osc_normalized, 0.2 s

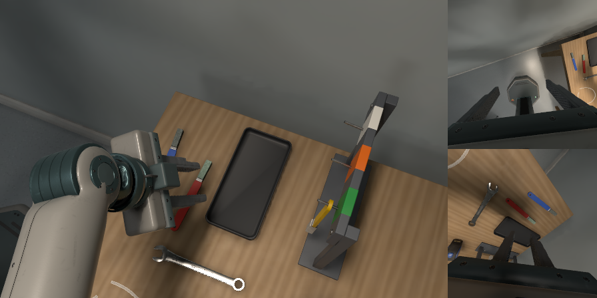R 476 -561 115, 47 -15 -87, 68 69 25, 42. L 519 -60 411, 0 0 -100, 0 -100 0, 128. Camera 323 -740 732, 34 25 -91, 54 -84 -3

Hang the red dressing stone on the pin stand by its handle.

[-0.021, 0.059, -0.070, -0.153, 0.022, 0.524, 0.35, 0.000, 0.000, 0.000, 0.000, 0.000, 0.000, -1.00]
